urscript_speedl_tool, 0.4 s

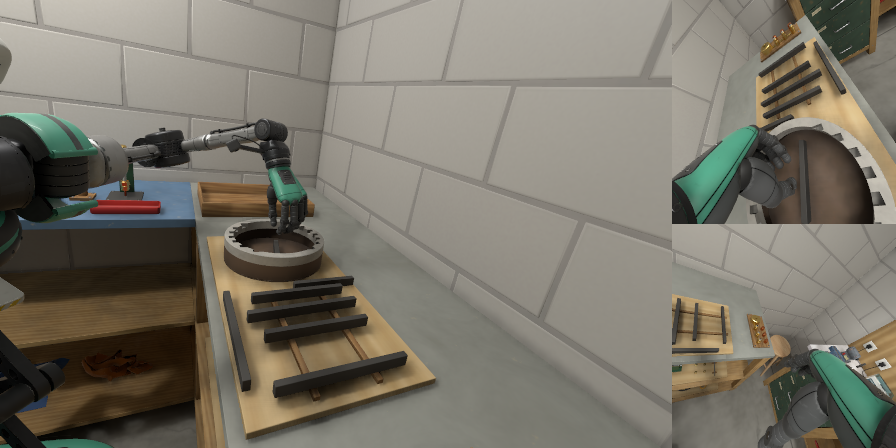R -275 46 216, 0 100 0, 95 0 -30, 96, tips 15 -12 123, 21 106 124, 4 106 125, -13 107 122, -28 104 102. L -99 279 731, -8 98 16, -67 -17 72, 20, tips 15 -29 124, 21 -65 125, 4 -64 125, -12 -65 121, -28 -67 109. Camera 1239, 5 33 94, 99 -15 0

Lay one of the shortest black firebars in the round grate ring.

speedl(in_tool([0.000, 0.000, 0.000, 0.00, 0.00, 0.00]), a=5) # right
rq_move(0) # right
set_thumb([0.000, 0.000, 0.000]) # right
set_index([0.000, 0.000, 0.000]) # right
set_middle([0.000, 0.000, 0.000]) # right
set_ring([0.000, 0.000, 0.000]) # right
set_little([0.000, 0.000, 0.000]) # right
speedl(in_tool([-0.006, -0.004, 0.014, 0.06, 0.06, -0.67]), a=5) # left
rq_move(201) # left
set_thumb([0.000, 0.000, 0.000]) # left
set_index([0.000, 0.000, 0.000]) # left
set_middle([0.000, 0.000, 0.000]) # left
set_ring([0.000, 0.000, 0.000]) # left
set_little([0.000, 0.000, 0.000]) # left
